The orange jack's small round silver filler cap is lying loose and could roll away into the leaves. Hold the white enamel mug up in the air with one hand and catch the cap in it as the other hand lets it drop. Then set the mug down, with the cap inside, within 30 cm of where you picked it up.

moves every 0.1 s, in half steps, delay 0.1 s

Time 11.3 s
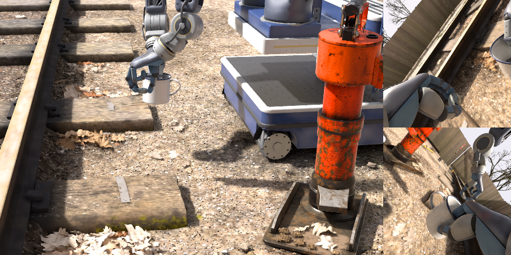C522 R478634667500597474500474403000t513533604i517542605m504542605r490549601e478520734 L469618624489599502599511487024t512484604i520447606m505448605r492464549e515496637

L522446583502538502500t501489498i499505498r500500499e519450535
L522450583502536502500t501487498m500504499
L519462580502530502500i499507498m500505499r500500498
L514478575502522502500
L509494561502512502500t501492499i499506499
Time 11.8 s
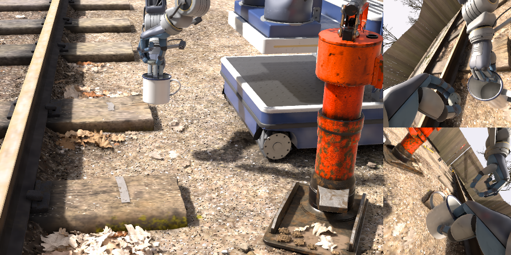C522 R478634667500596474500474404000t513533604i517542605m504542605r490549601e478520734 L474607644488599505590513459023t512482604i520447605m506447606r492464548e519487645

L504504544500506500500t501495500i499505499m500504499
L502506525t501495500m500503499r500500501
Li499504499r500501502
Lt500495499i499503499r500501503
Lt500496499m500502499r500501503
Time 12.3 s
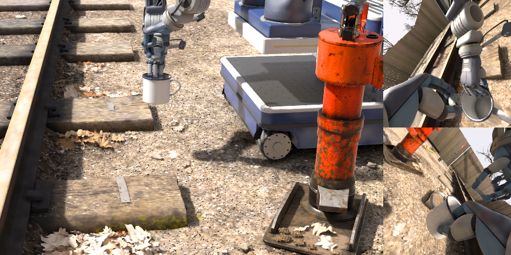C522 R478634667500596474500474404000t513533604i517542605m504542605r490549601e478520734 L476607654488599506587514453023t513484605i520448606m506448606r492465549e518486648

Lt500497499i500502499m500501499
Lt500499500i500501500m500501500r500500499
Lt500501500i500499500m500499500
Lt500503500i500497500m500497500
Lt500504500i500494500m500494500
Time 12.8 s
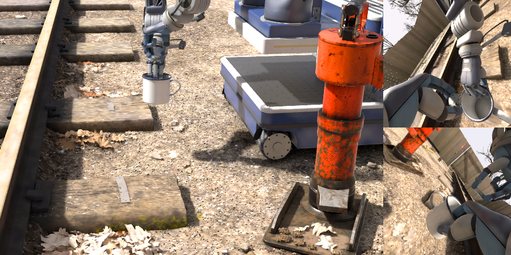C522 R478634667500596474500474404000t513533604i517542605m504542605r490549601e478520734 L476607654488599506587514453025t512486605i520448606m506448606r492465550e518486648

Lt500508500i500486500m500485500r500500502
Rt505527486m500494497 Lt500503500r500501504
Lt500499500r500501505
Lm500498500
Lt500497500r500500502
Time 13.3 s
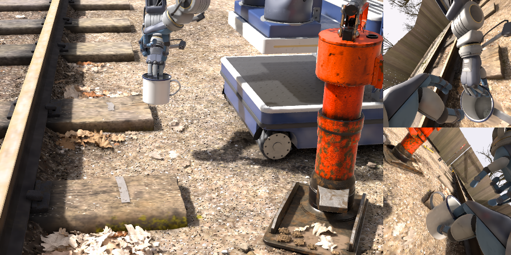C522 R478634667500597474500474403000t513533604i517542605m503542605r490549601e478520734 L476607654488599506587514453045t512491605i520434606m506433606r492466553e518486648

hold
Li500501500
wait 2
R511508513500498500500 L511486486
R524520528500494500500 L521474470
R537532543500490500500 L530466458
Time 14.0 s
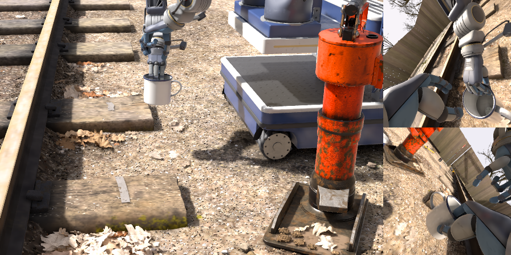C522 R480636670501597474502474403000t513533604i517542605m503542605r490549601e478522734 L478604651488599506587514453042t512488605i520434606m506433606r492466555e521484647

R546538551498488500500 L533462454
R552546561498486500500 L533464454
R558552569498482500500 L528468459
R560556571500482500500 L522472466
R560554571500482500500 L518478475
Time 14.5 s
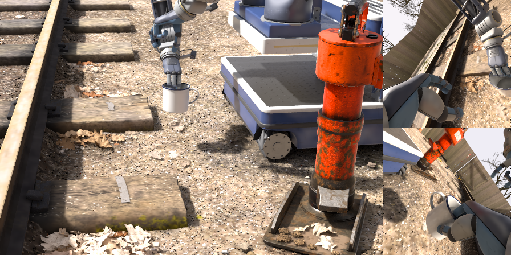C522 R492648685504596473514473405000t513533604i517542605m503542605r490549601e475530740 L485597640488599506587514453042t512488605i520434606m506433606r492466555e529479646

R562554571498482500500 L509488486
R560556569498484500500
R557558564500484500500 L502498500
R550558559500486500500
R539556546500488500500
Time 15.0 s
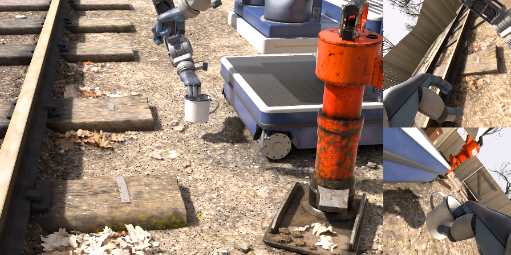C522 R509665704509596474529472408000t513533604i517542605m503542605r490549601e473550748 L486594638488599506587514453042t512488605i520434606m506433606r492466555e532477645

R525554532500492500500
R514544518
R506532508
R500516500
Rt503528485m501495497r499498499
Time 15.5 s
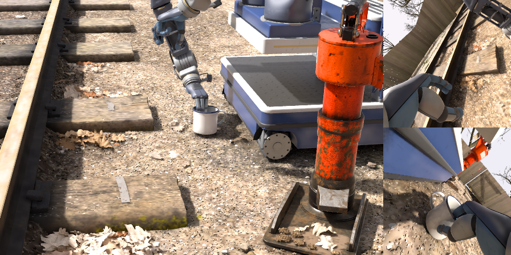C522 R513676709510596474532472410000t513533604i517542605m503542605r490548601e474560750 L486594638488599506587514453042t512488605i520434606m506433606r492466555e531477645

hold
R500498500
Rt503521490i499486493m500496498r500499500
Rt501508497i500495498m500499499
Rt500499500i500501500m500501500r500501500
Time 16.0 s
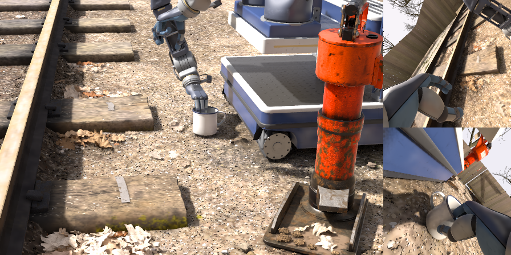C522 R513676708510596474532472410000t513532604i518543606m503542605r489549601e474561749 L486594638488599506587514453042t512488605i520434606m506433606r492466555e531477645

Rt500497500i500503500m500503500r500503500
Rt500495500i500504500m500505500r500504500
Rt499483500i500521500m500516500r500512501
Ri499518499
Rt499492500i500511499m500512500
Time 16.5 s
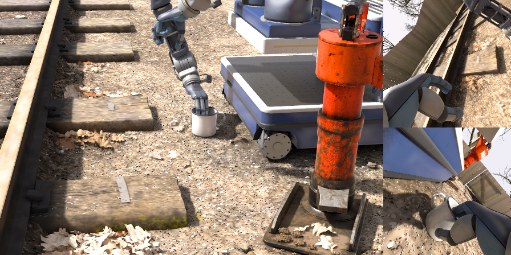C522 R513676709510596474532472410021t513521604i518556606m503553605r489557602e474561750 L486594638488599506587514453042t512488605i520434606m506433606r492466555e531477645

hold
hold
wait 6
R500496500
R502478500
R500456500
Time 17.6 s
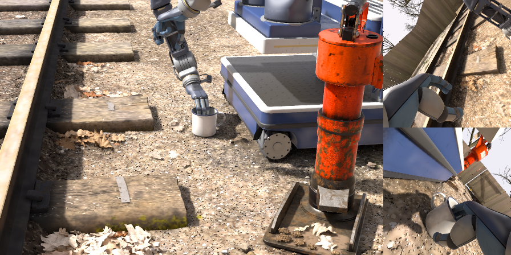C522 R513675709510596474532472410032t512517604i518562605m503562605r489562602e474560750 L486594638488599506587514453042t512488605i520434606m506433606r492466555e531477645

R500434500
R500418502
R496406509
R494400517
R493404523
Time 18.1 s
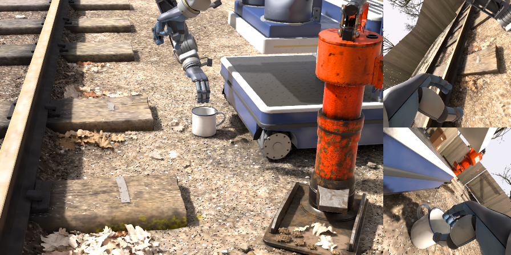C522 R513658709509596474532472409032t512517604i518562605m503562605r489562602e473543751 L486594638488599506587514453042t512488605i520434606m506433606r492466555e531477645

R492414525
R493430521
R495446515
R498470508
R499490504
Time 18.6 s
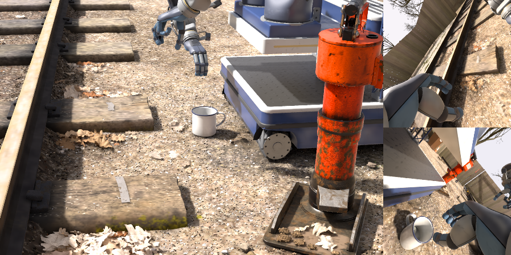C522 R511637715509596474532472410032t512517604i518562605m503562605r489562602e477521754 L486594638488599506587514453042t512488605i520434606m506433606r492466555e531477645

hold
hold
hold
hold
hold
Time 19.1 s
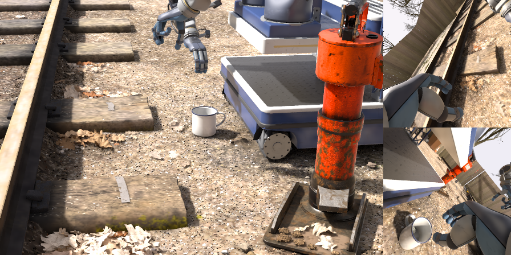C522 R511636715510596474532472410032t512517604i518562605m503562605r489562602e477520754 L486594638488599506587514453042t512488605i520434606m506433606r492466555e531477645

hold
hold
hold
hold
hold
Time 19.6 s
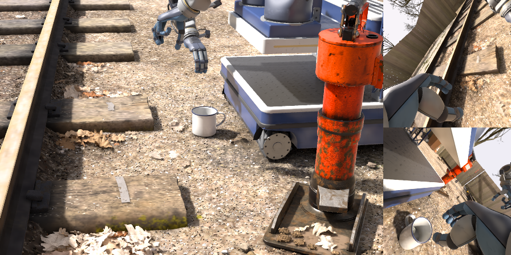C522 R511636715510596474532472410032t512517604i518562605m503562605r489562602e477520754 L486594638488599506587514453042t512488605i520434606m506433606r492466555e531477645

done
